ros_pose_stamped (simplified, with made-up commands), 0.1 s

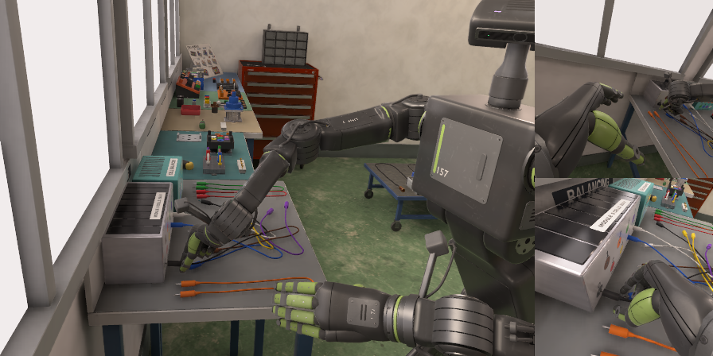R 647 -229 35, 44 -13 -89, -26 -97 1, 11, tips 14 28 124, 15 66 125, 7 44 72, -10 41 65, -21 40 59. L 527 163 191, -2 -85 -53, -96 17 -23, 96, tips 15 12 123, 21 -106 124, 4 -106 125, -13 -107 122, -28 -104 102. Base. Camera 833 653 602, -37 -86 -36, -92 38 6
right_pose: {position: {x: 0.6473, y: -0.2292, z: 0.0355}, orientation: {x: 0.964, y: -0.125, z: 0.233, w: 0.035}}
right_gripper: {position: 0.0114}
right_thumb: {thumb_x: 0.0144, thumb_y: 0.0285, thumb_z: 0.1244}
right_index: {index_x: 0.0148, index_y: 0.0658, index_z: 0.1253}
right_middle: {middle_x: 0.0067, middle_y: 0.0440, middle_z: 0.0724}
right_ring: {ring_x: -0.0095, ring_y: 0.0407, ring_z: 0.0651}
right_little: {little_x: -0.0214, little_y: 0.0396, little_z: 0.0585}
left_pose: {position: {x: 0.5265, y: 0.1631, z: 0.1906}, orientation: {x: 0.519, y: -0.704, z: 0.384, w: 0.296}}
left_gripper: {position: 0.0960}
left_thumb: {thumb_x: 0.0150, thumb_y: 0.0120, thumb_z: 0.1231}
left_index: {index_x: 0.0211, index_y: -0.1057, index_z: 0.1242}
left_middle: {middle_x: 0.0040, middle_y: -0.1062, middle_z: 0.1253}
left_ring: {ring_x: -0.0126, ring_y: -0.1069, ring_z: 0.1215}
left_little: {little_x: -0.0282, little_y: -0.1044, little_z: 0.1022}
base: {forward: 0.0000, left: 0.0000, turn_left: 0.000}

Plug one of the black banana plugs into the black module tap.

right_pose: {position: {x: 0.6470, y: -0.2297, z: 0.0366}, orientation: {x: 0.964, y: -0.125, z: 0.233, w: 0.035}}
right_gripper: {position: 0.0091}
right_thumb: {thumb_x: 0.0149, thumb_y: 0.0297, thumb_z: 0.1245}
right_index: {index_x: 0.0148, index_y: 0.0643, index_z: 0.1253}
right_middle: {middle_x: 0.0066, middle_y: 0.0440, middle_z: 0.0740}
right_ring: {ring_x: -0.0096, ring_y: 0.0401, ring_z: 0.0653}
right_little: {little_x: -0.0215, little_y: 0.0386, little_z: 0.0598}
left_pose: {position: {x: 0.5265, y: 0.1630, z: 0.1905}, orientation: {x: 0.519, y: -0.704, z: 0.384, w: 0.296}}
base: {forward: 0.0001, left: -0.0001, turn_left: 0.000}
